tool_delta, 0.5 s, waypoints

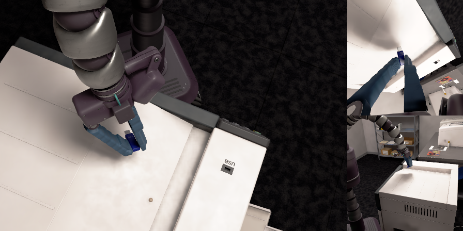R -38 720 204, 23 93 -29, 88 -7 47, 17. Camera 1775, 5 94 35, 100 -6 0

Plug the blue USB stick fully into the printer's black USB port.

R352610547521442534483
